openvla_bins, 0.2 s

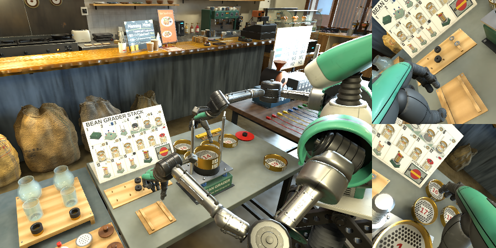R 66 52 1106, 2 91 42, -54 -35 77, 96, tips 15 -28 114, 21 121 114, 4 122 116, -13 122 112, -29 119 91. L -99 251 903, -2 89 45, 55 38 -74, 37, tips 15 -21 125, 24 -73 126, 6 -73 125, -10 -40 66, -21 -39 59. Base. Camera 790, 1 -89 -45

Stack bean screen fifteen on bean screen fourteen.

126 105 153 128 124 125 255 128 128 128 128 128 128 128 128 128 128 128 128 128 128 128 128 128 128 128 128 128 97 128 128 128 128 128 128 128 128 128 128 128 128 128 128 128 128 128 128
